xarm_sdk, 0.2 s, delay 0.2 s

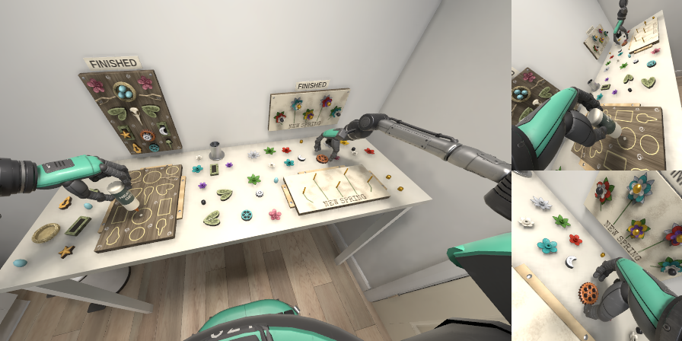R 583 -416 40, 0 1 -100, 96 28 0, 57, tips 15 11 124, 23 82 125, 6 83 125, -10 40 66, -22 39 60. L 441 266 146, 15 -19 -97, -59 77 -24, 28, tips 16 -25 124, 24 -68 125, 6 -68 125, -10 -43 56, -22 -42 51. Base. Head -12 42. Camera 112 -17 497, 68 -15 -72, -21 -98 1
right.set_servo_cartesian([582.7, -416.2, 40.3, 179.9, -0.7, 106.2])
right.set_gripper_position(502)
right.move_thumb(15.3, 11.1, 124.4)
right.move_index(23.5, 82.4, 125.3)
right.move_middle(6.1, 83.1, 125.4)
right.move_ring(-9.6, 39.8, 65.6)
right.move_little(-21.5, 39.1, 60.0)
left.set_servo_cartesian([441.4, 266.0, 146.0, -165.8, 0.1, -142.2])
left.set_gripper_position(249)
left.move_thumb(15.6, -25.1, 124.2)
left.move_index(24.2, -68.1, 125.5)
left.move_middle(6.3, -68.3, 125.0)
left.move_ring(-9.9, -42.9, 55.5)
left.move_little(-21.7, -41.7, 51.0)
base.move(0.0, 0.0, 0.0)
head.move(-12.0, 42.1)

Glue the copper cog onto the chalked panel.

right.set_servo_cartesian([583.0, -416.7, 31.4, 179.9, -0.7, 106.2])
right.set_gripper_position(504)
right.move_thumb(15.3, 10.8, 124.4)
right.move_index(23.7, 83.2, 125.3)
right.move_middle(6.1, 82.9, 125.3)
right.move_ring(-9.7, 39.9, 65.5)
right.move_little(-21.4, 39.1, 60.1)
left.set_servo_cartesian([441.4, 266.1, 146.2, -165.8, 0.1, -142.2])
left.set_gripper_position(120)
left.move_thumb(16.7, -34.0, 122.1)
left.move_index(23.8, -64.5, 124.8)
left.move_middle(6.2, -64.4, 124.1)
left.move_ring(-10.0, -43.2, 55.1)
left.move_little(-21.1, -40.8, 51.8)
base.move(0.0, 0.1, 0.0)
head.move(-12.0, 42.0)
